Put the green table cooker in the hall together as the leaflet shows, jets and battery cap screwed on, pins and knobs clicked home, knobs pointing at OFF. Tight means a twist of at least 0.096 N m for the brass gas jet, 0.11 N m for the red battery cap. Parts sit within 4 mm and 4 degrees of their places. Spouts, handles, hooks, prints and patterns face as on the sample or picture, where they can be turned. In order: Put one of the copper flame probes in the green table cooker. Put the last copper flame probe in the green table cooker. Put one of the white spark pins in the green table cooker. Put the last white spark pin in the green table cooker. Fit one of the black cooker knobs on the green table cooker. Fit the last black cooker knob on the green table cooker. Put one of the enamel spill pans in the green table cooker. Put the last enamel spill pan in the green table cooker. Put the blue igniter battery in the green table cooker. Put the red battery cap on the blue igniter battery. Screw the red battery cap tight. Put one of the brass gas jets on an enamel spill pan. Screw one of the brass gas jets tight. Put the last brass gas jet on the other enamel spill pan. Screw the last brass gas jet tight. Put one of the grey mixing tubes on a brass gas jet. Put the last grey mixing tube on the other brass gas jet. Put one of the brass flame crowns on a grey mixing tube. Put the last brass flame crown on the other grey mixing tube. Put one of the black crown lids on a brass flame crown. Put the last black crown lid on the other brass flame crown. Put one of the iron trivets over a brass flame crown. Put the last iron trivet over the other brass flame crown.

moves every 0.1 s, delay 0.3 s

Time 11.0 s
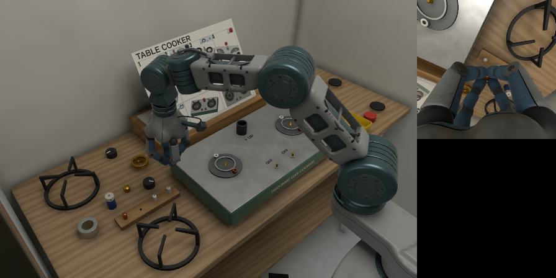C540 R473670432499600501410500457006t500489656i512500657m500514657r488500657e536592403

R559500533
R559500533
R559500533
R559500533
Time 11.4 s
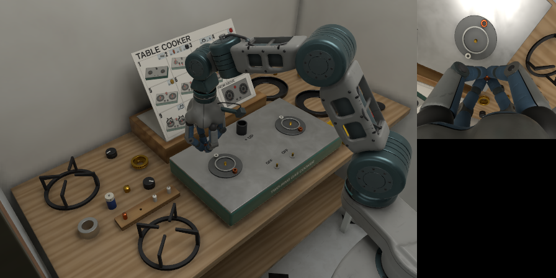C540 R498670446500600500410500457006t500489656i512500657m500514657r488500657e555584409

R559499533
R558500533
R558500533e534499512
R559500532
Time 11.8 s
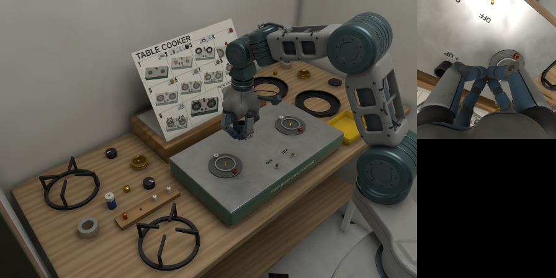C540 R523670460500600500410500457006t500489656i512500657m500514657r488500657e571580413

R559499533
R557500532
R555500531
R549500527
